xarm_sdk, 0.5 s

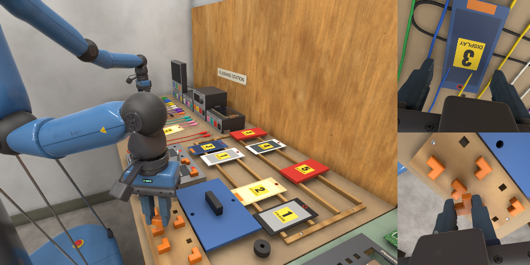R 301 -452 54, 0 -1 -100, 77 -64 1, 23. L 591 480 24, 0 0 -100, 11 -99 0, 78. Base. Camera 195 -800 405, 46 78 -42, 85 -52 -2
right.set_servo_cartesian([300.7, -451.6, 54.2, 179.6, 0.5, 50.0])
right.set_gripper_position(208)
left.set_servo_cartesian([591.4, 479.6, 24.3, 179.8, 0.2, 6.3])
left.set_gripper_position(705)
base.move(0.0, 0.0, 0.0)

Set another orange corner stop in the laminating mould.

right.set_servo_cartesian([318.3, -334.5, 60.0, 180.0, 0.0, 2.8])
right.set_gripper_position(109)
left.set_servo_cartesian([591.4, 479.5, 24.3, 179.8, 0.2, 6.3])
